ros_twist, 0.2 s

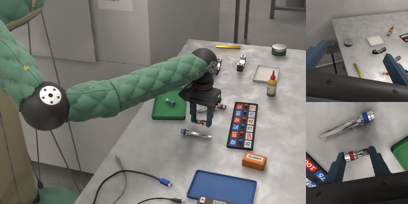R 739 106 28, -1 0 -100, -99 13 1, 45. L 551 800 321, 87 -27 -41, -33 -94 -11, 110. Camera 1130 -1003 816, -39 76 -52, 90 43 -5

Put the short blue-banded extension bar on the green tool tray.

right_twist: {linear: {x: 0.002, y: 0.000, z: -0.022}, angular: {x: 0.00, y: 0.00, z: 0.00}}
right_gripper: {position: 0.042}
left_twist: {linear: {x: 0.000, y: 0.000, z: 0.000}, angular: {x: 0.00, y: 0.00, z: 0.00}}
left_gripper: {position: 0.110}
